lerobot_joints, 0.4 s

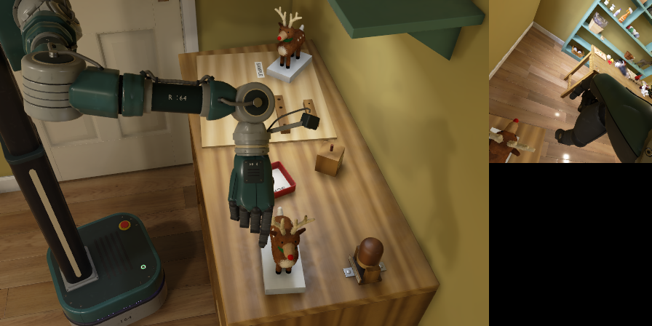R joints 33 110 -48 84 66 -86 103, 266 -740 291, -2 -8 -100, -46 -88 8, 40, tips 15 9 124, 15 84 126, 6 43 74, -10 40 66, -21 39 60. Torso joints 820. Base. Camera -16 -1207 1028, 32 61 -72, 88 -47 0
{"j1.pos": 33.4, "j2.pos": 110.0, "j3.pos": -48.0, "j4.pos": 84.4, "j5.pos": 66.1, "j6.pos": -85.6, "j7.pos": 103.3, "grip.pos": 42, "thumb_x.pos": 15.0, "thumb_y.pos": 9.0, "thumb_z.pos": 124.3, "index_x.pos": 15.1, "index_y.pos": 84.3, "index_z.pos": 125.5, "middle_x.pos": 6.4, "middle_y.pos": 43.4, "middle_z.pos": 74.2, "ring_x.pos": -9.8, "ring_y.pos": 40.1, "ring_z.pos": 65.9, "little_x.pos": -21.2, "little_y.pos": 39.4, "little_z.pos": 59.7, "t1.pos": 820.0, "forward.pos": 0.0, "left.pos": 0.0, "turn_left.pos": 0.0}

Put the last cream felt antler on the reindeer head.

{"j1.pos": 44.2, "j2.pos": 123.8, "j3.pos": -67.7, "j4.pos": 94.4, "j5.pos": 68.6, "j6.pos": -64.9, "j7.pos": 111.1, "grip.pos": 42, "thumb_x.pos": 14.9, "thumb_y.pos": 9.1, "thumb_z.pos": 124.4, "index_x.pos": 15.2, "index_y.pos": 84.7, "index_z.pos": 125.5, "middle_x.pos": 6.4, "middle_y.pos": 43.4, "middle_z.pos": 73.9, "ring_x.pos": -9.9, "ring_y.pos": 40.0, "ring_z.pos": 65.9, "little_x.pos": -21.7, "little_y.pos": 39.5, "little_z.pos": 59.4, "t1.pos": 820.4, "forward.pos": 0.0, "left.pos": 0.0, "turn_left.pos": 0.0}
